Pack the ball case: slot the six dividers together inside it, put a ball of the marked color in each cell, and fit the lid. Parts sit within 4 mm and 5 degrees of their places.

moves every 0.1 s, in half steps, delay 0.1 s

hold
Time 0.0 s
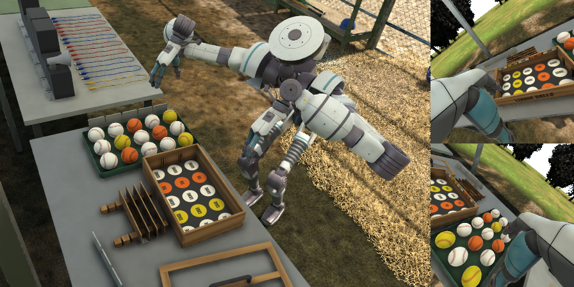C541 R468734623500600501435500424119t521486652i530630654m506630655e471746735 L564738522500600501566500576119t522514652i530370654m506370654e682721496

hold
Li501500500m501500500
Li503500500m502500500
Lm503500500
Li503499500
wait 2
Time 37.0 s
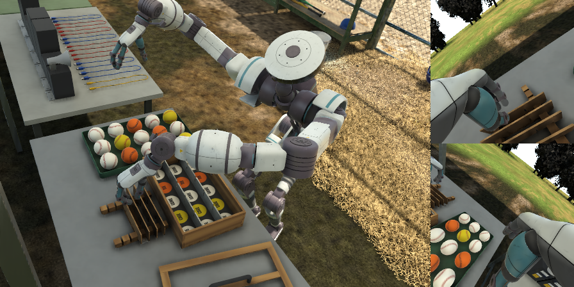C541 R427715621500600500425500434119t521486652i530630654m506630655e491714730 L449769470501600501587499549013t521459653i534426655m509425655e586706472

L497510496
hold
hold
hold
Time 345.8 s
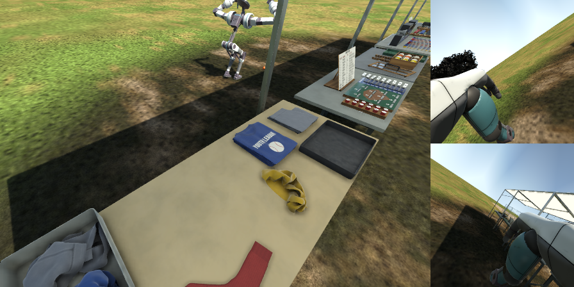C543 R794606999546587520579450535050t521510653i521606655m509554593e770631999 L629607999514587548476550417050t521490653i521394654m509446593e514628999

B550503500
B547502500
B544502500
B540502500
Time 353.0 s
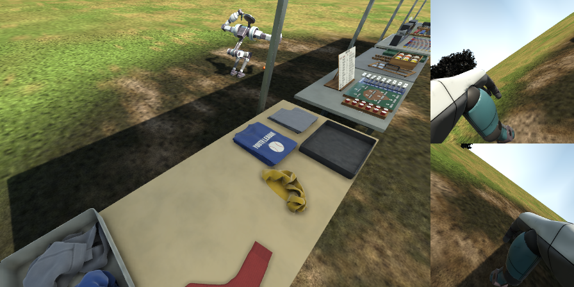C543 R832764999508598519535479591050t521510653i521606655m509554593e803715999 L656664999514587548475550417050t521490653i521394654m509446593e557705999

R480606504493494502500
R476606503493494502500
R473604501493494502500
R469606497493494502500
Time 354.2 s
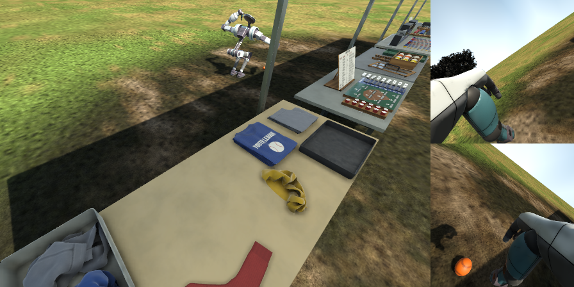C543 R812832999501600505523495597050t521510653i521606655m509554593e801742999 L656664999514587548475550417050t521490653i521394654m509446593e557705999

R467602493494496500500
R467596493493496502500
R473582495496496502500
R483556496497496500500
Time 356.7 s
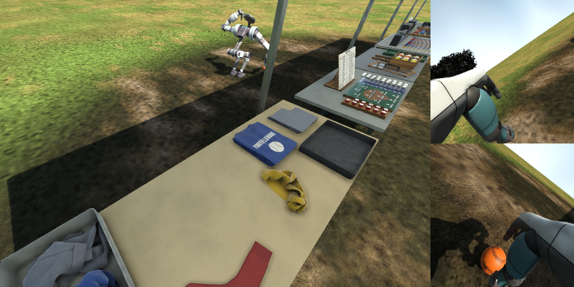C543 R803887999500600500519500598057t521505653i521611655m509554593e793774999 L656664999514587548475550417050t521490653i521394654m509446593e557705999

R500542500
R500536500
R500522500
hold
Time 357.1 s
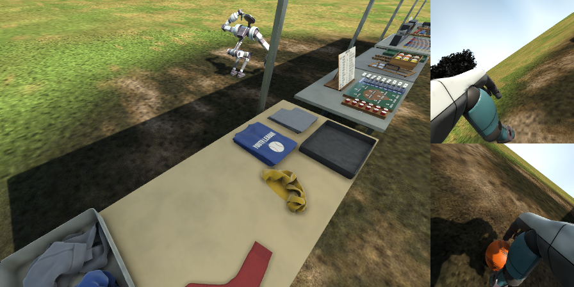C543 R803896999500600500519500598057t521505653i521611655m509554592e791777999 L656664999514587548475550417050t521490653i521394654m509446593e558705999

R500502497
Rt500502500i500498500
Rt500505500i500495500
hold
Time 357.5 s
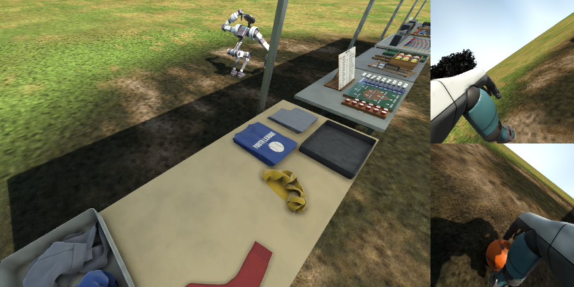C543 R803896999500600500519500598055t521506653i521610655m509554592e791777999 L656664999514587548475550417050t521490653i521394654m509446593e557705999

Rt500504500i500495500
Rt500504500i500495500
Rt500504500i500495500
Rt500504500i500495500
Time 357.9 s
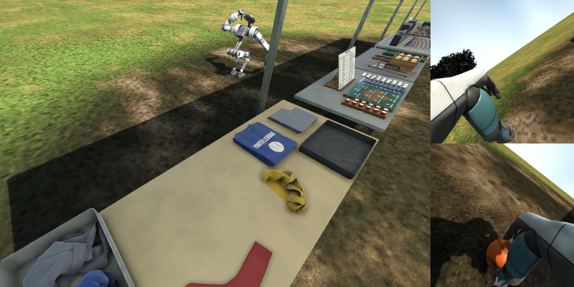C543 R803896999500600500519500598046t521512653i521602655m509554592e791777999 L656664999514587548475550417050t521490653i521394654m509446593e557705999

Rt500501500i500498500
Rt501506500i501493500m500500499
Rt501512499i501488499m500500496
Rt501514499i502486499
Rt500515499i501485499m500500496
Rt500515499i501484499m500500496
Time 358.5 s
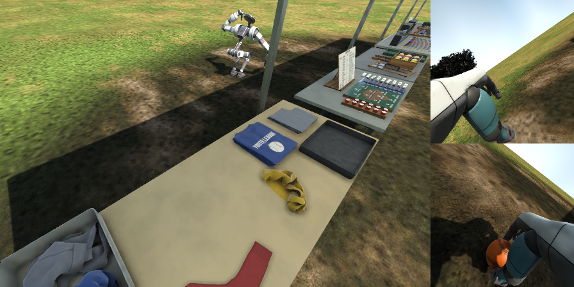C543 R803896999500600500519500598044t522513653i522601655m509554588e791777999 L656664999514587548475550417050t521490653i521394654m509446593e557705999

Rm500500496
Rt501515499m500500496
R500498500
R500476500i502485499m500500496
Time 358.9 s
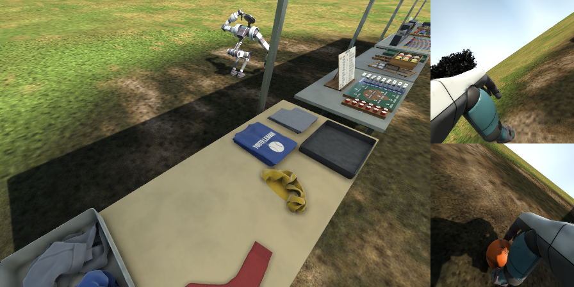C543 R803896999500600500519500598044t521513653i521601655m509554584e791777999 L656664999514587548475550417050t521490653i521394654m509446593e557705999

R500450500
R500430503
R499424502m500501498
R499422502
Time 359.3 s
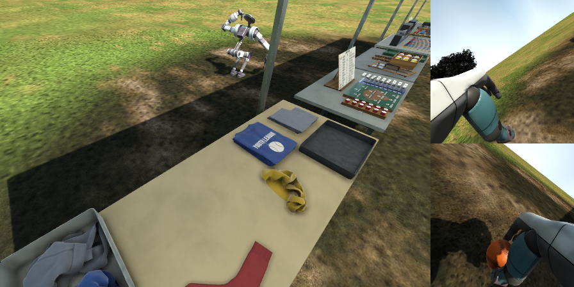C543 R803885999500600500520500598044t521513653i521601655m509554580e794771999 L656664999514587548475550417050t521490653i521394654m509446593e557705999

R500422500
R502422501
R499424502
R500432500
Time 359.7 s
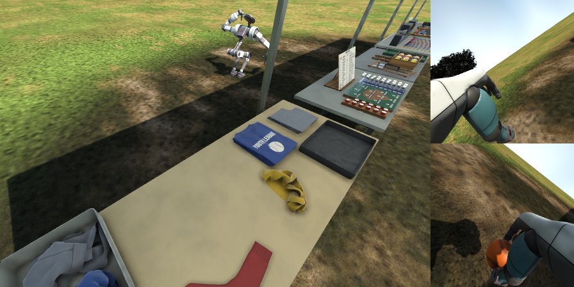C543 R803868999500600500519500598044t521513653i521601655m509555579e798763999 L656664999514587548475550417050t521490653i521394654m509446593e557705999

R500446500
R502470501
R499490502
hold
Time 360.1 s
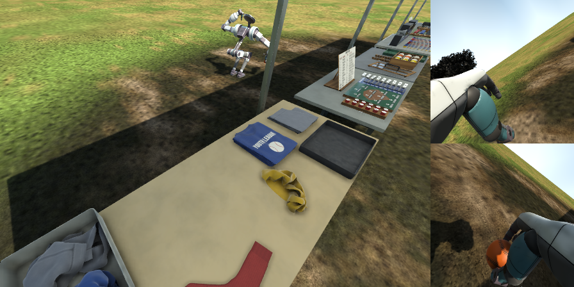C543 R803859999500600500519500598044t521513653i521601655m509555579e800760999 L656664999514587548475550417050t521490653i521394654m509446593e557705999

hold
R511466499501502498500
R523432498504502498500
R529408496506504500500
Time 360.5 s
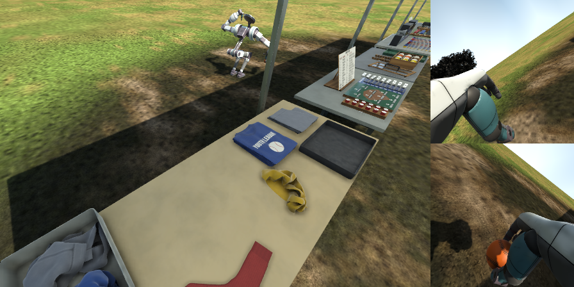C543 R806852999501600502520498598044t521513653i521601655m509555579e801756999 L656664999514587548475550417050t521490653i521394654m509446593e558705999

R531400495506504500500
R534394497507506498500
R535392496507506498500
R534394494506504500500
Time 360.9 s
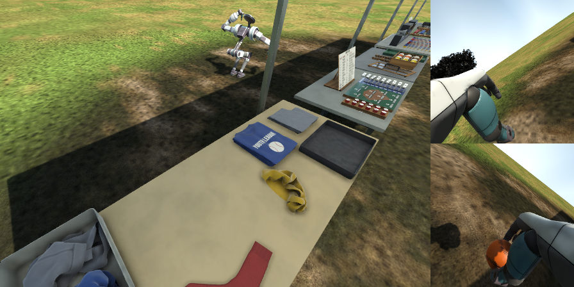C543 R813829999502600506524493597044t521513653i521601655m509555579e804745999 L656664999514587548475550417050t521490653i521394654m509446593e557705999

R534394494506504500500
R532394496506506500500
R532394496507506498500
R532394496507506498500
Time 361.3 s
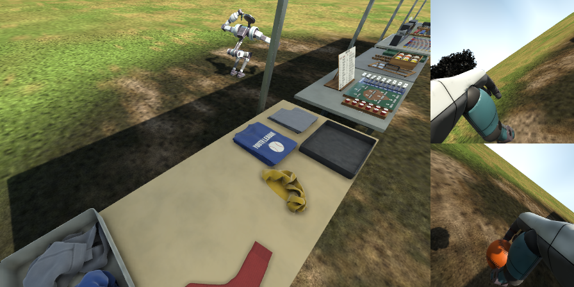C543 R820806999504599511528488595044t521513653i521601655m509555579e805734999 L656664999514587548475550417050t521490653i521394654m509446593e557705999

R535394496504506498500e506450481
R532394493506504500500e504448483
R531394492507504498500
R528394489507506498500
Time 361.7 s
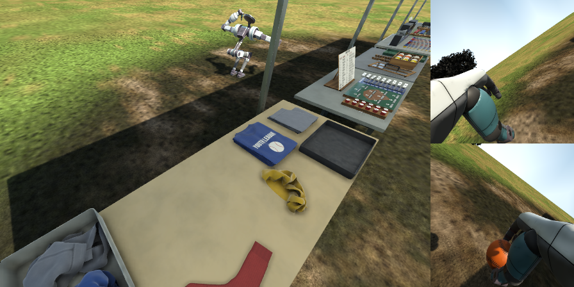C543 R827783999506599515531484594044t521513653i521601655m509555579e806723999 L656664999514587548475550417050t521490653i521394654m509446593e558705999

R524392487507506498500
R521392484507506498500
R518392481507506498500
R514390480508506496500
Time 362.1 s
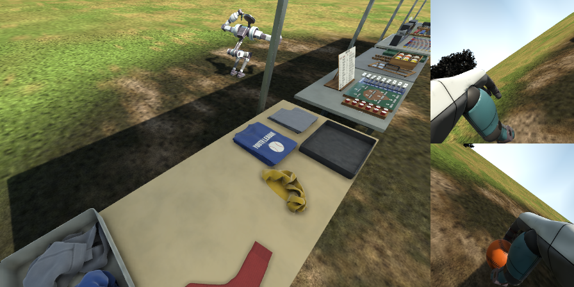C543 R832760999508598520535478591044t521513653i521601655m509555579e805714999 L656664999514587548475550417050t521490653i521394654m509446593e558705999

R511392475508508496500
R506392474508512496500
R503392471507518495500
R499394467507522495500
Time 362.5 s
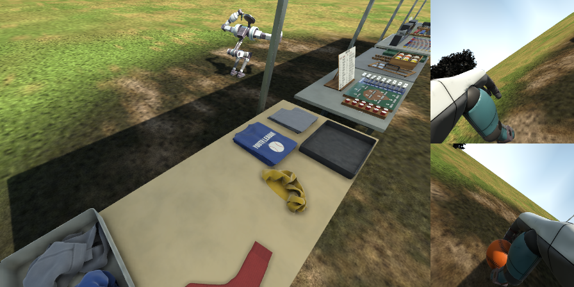C543 R834736999513596525543472586044t521513653i521601655m509555579e802706999 L656664999514587548475550417050t521490653i521394654m509446593e558705999

R494394466507524495500
R490396465505526494500
R488398461505526494500
R484398460506526492500
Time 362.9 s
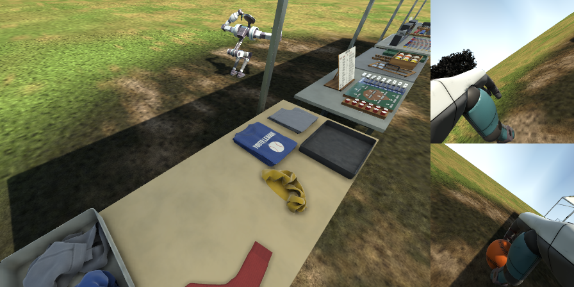C543 R833714999522594526557466575044t521513653i521601655m509555579e799700999 L656664999514587548475550417050t521490653i521394654m509446593e558705999

R481400458506526492500
R478402455506528492500
R476404454505528494500
R472404453505528494500e513502516
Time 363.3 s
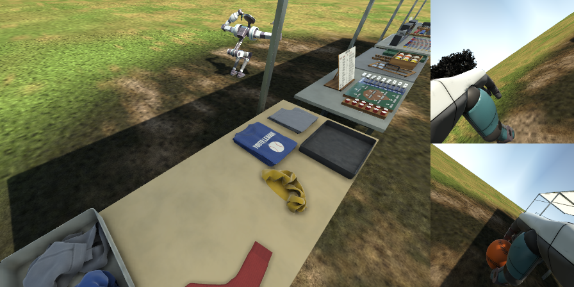C543 R829692999533591525569459560044t521513653i521601655m509555579e798698999 L656664999514587548475550417050t521490653i521394654m509446593e558705999

R471406451505528494500e519502527 Le499502502
R469406450505528494500e530510542 L498500499501500498500
R467404449505528494500
R472420458505524494500
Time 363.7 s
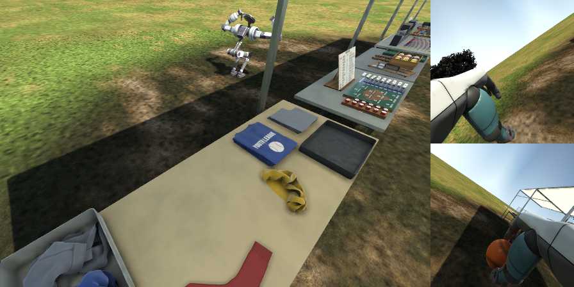C543 R823671999542588523577452542044t521513653i521601655m509555579e803698999 L656664999514587548476550417050t521490653i521394654m509446593e557705999

R481444470501518496500 L500498500
R489470485500510497500
hold
Rt500515499m500501500
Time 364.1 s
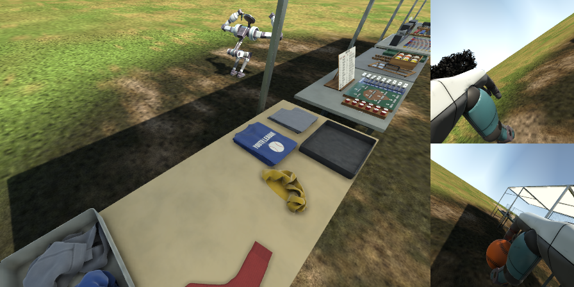C543 R820664999546586521579450535044t521513653i521601655m509555579e807699999 L656664999514587548476550417050t521490653i521394654m509446593e558705999

R502500501497500500500
hold
hold
hold
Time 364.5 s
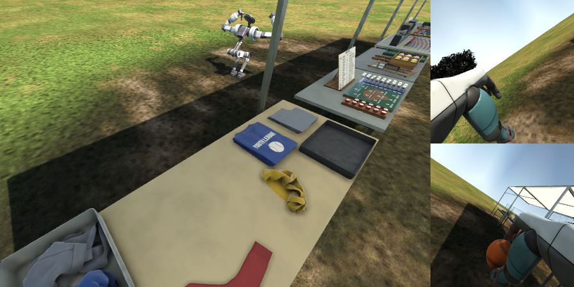C543 R821664999546587520579450535045t521513653i521601655m509556579e807699999 L656664999514587548476550417050t521490653i521394654m509446593e557705999

hold
hold
R497500500
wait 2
R500498500
hold
R500498500 L500498500
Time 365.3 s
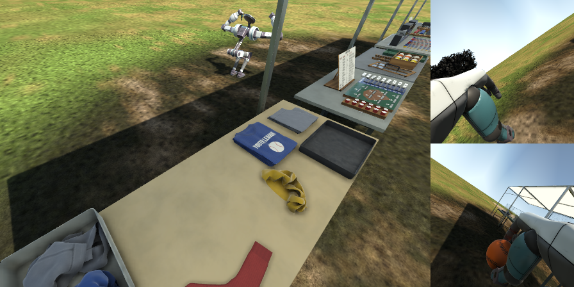C543 R820664999546587520579450535045t521513653i521601655m509556579e807699999 L656664999514587548476550417050t521490653i521394654m509446593e557705999

R500492500e500496503 L500492500e510500506
R498480499e502490507 L498482499e518498510
R498470499e504482511 L498472499e521490510
R498460499e502474510 L498462499e520478507
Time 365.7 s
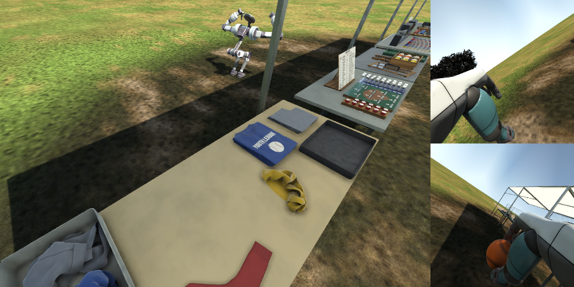C543 R820660999546587520579450535045t521513653i521601655m509556579e808696999 L656660999514587548476550417050t521490653i521394654m509446593e561704999

R498452499e502466510 L498452499e520470507
R497444497501500498500e504462514 L498444496e525464508
R498440499e503458515 L500442497e523460507
R498444499e501454508 L498446499e516458503
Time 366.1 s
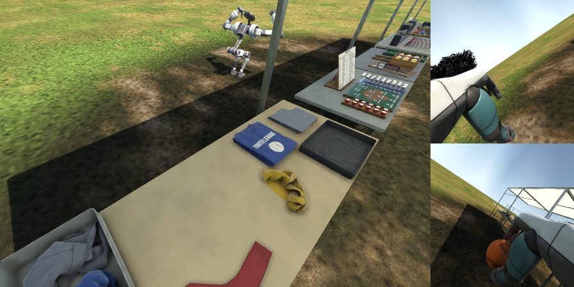C543 R820648999546586521579450535045t521513653i521601655m509556579e809688999 L655648999514587548476550417050t521490653i521394654m509446593e566696999

R498456499e496460499 L497458500e505464497
R498460499e494460495 L498462499e500466494
R500458500e494458495 L501458498501500498500e502462494
R500458497e494458495 L500458500e502462494
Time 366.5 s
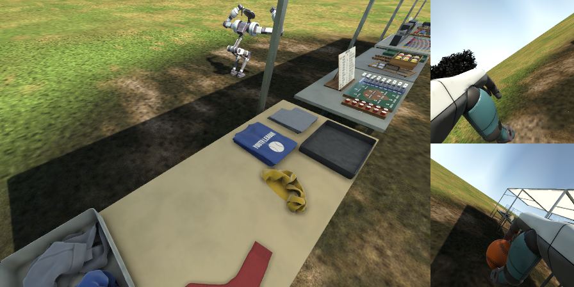C543 R820638999546586521579450535045t521513653i521601655m509556579e808679999 L655638999514586548476550417050t521490653i521394654m509446593e567688999

R500462500e494462495 L500460500e502464494
R500458500e494458495 L500460500e501462493
R500458500e492454491 L500460500e498460493
R498464499e494462492 L500466500e500468494
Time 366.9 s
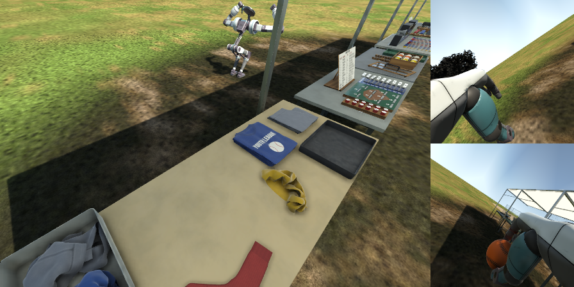C543 R820629999546586520579450535045t521513653i521601655m509556579e806669999 L655630999515586548476551417050t521490653i521394654m509446593e567680999

R500466500e494466495 L500468500e502470494
R502462501e494462495 L502462501e502466494
R500460500e494458495 L500458500e501462493
R500460500e492456494 L498460499e499462492
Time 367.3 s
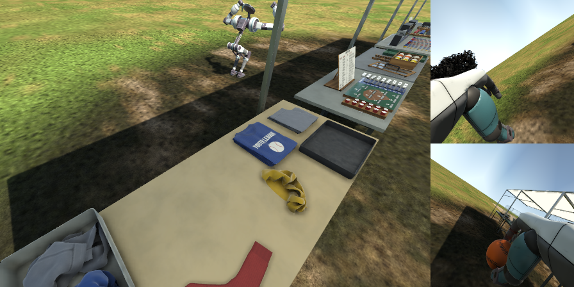C543 R820621999546586521579449535045t521513653i521601655m509556579e805661999 L655621999515586548476551417050t521490653i521394654m509446593e567672999

R499460502e491454492 L500460500e501462493
R502458501e494454495 L502460501e504462495
R502464501e495462496 L502466501e504468495
R502466501e494464498 L500468503e507472495
